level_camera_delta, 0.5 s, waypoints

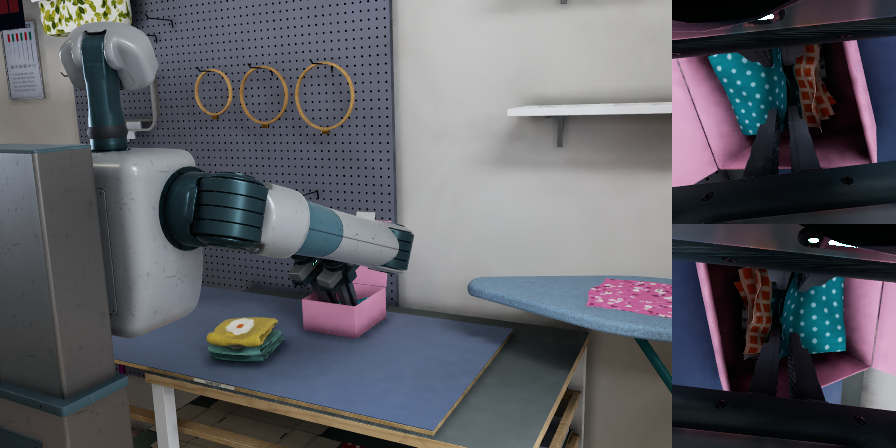R 19 590 1750, 21 89 41, 60 -45 66, 11. L -37 590 1799, 38 89 26, -56 45 -70, 11. Base. Camera 657, -1 20 98, 100 4 0

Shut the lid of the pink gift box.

R498496498496499503512 L498498498496499503512 B500500500
